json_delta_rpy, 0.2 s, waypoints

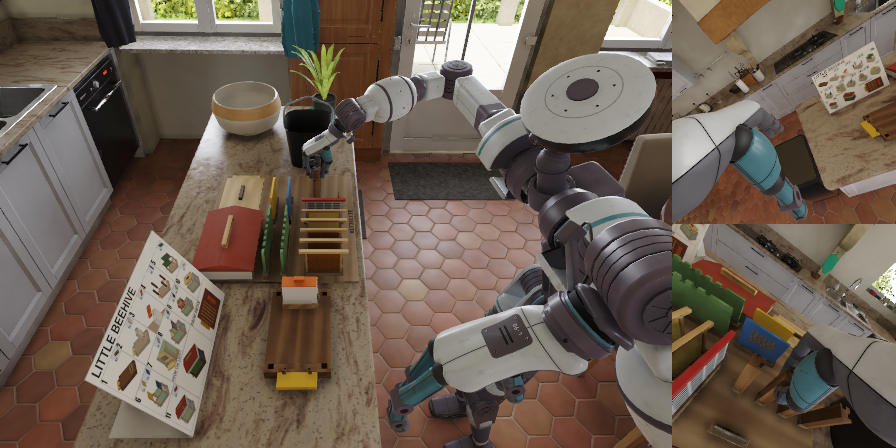R 586 -526 1085, 0 1 -100, 99 -12 0, 6, tips 22 38 153, 24 76 154, 9 54 85. L 526 543 1492, 0 0 -100, -100 0 0, 119, tips 21 14 152, 30 -130 154, 6 -130 154. Base. Camera 712 767 1986, -12 -74 -66, -99 14 2

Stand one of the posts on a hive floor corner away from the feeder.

{"right": {"position": {"x": 0.0, "y": 0.0, "z": 25.0}, "rotation": {"roll": 0.0, "pitch": 0.1, "yaw": 0.0}, "grip": 0.00, "thumb": {"thumb_x": 1.8, "thumb_y": 16.3, "thumb_z": -5.3}, "index": {"index_x": 2.4, "index_y": -15.8, "index_z": -5.4}, "middle": {"middle_x": 0.0, "middle_y": 0.0, "middle_z": -4.0}}, "left": {"position": {"x": -0.1, "y": 0.3, "z": -0.2}}}
